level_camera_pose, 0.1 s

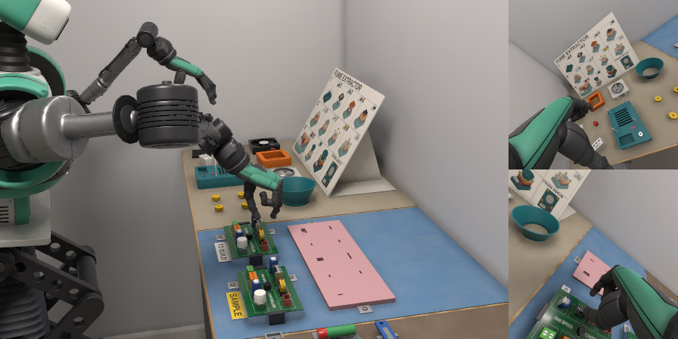R 1 552 1210, 0 100 0, 99 0 15, 10, tips 15 29 124, 15 65 125, 7 43 70, -10 40 62, -22 41 55. L -190 389 1623, 0 100 0, -95 0 -32, 96, tips 15 12 123, 21 -106 124, 4 -106 125, -13 -107 122, -28 -104 102. Base. Camera 622, -1 35 94, 100 4 0
R500638553500600500599500515010t500500500i500500500m500500500r500500500l500500500 L452597656500600500405500468096t500500500i500500500m500500500r500500500l500500500 B500500500

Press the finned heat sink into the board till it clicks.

R501640553500600500599500515010i500499500m500500503r500500502l501499503 L453597656
